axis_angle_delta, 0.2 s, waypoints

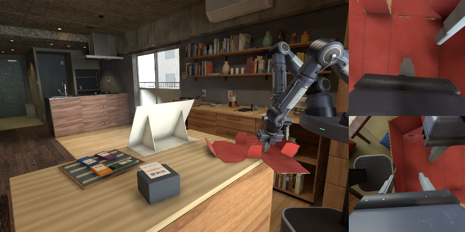R 372 12 863, 9 34 -94, 100 0 10, 66. L 469 68 818, 0 -42 -91, -100 2 -1, 0. Base. Camera 905 1087 1206, 5 -98 -19, -100 -4 -2

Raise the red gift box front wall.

right position: 1.9 -0.2 -0.5; rotation: 0.10 0.99 -0.10 4.3; gripper: 6.5
left position: -0.3 -0.1 -0.5; rotation: 0.36 0.90 -0.24 0.6
base: 0.0 0.0 0.0
